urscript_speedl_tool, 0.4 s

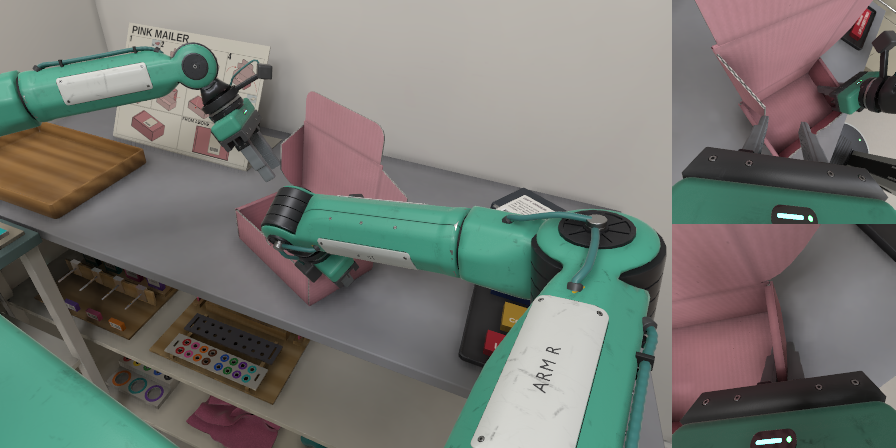R 36 552 561, 39 86 33, 65 -1 -76, 9. L -103 414 699, 56 82 -12, -6 -10 -99, 45. Base. Camera 1423, 3 61 79, 100 -4 0

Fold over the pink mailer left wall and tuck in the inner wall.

speedl(in_tool([0.010, 0.000, -0.013, 0.01, 0.02, 0.00]), a=5) # right
rq_move(200) # right
speedl(in_tool([-0.021, -0.010, -0.004, -0.03, -0.02, -0.26]), a=5) # left
rq_move(243) # left
set_base([0.000, 0.000, 0.000])
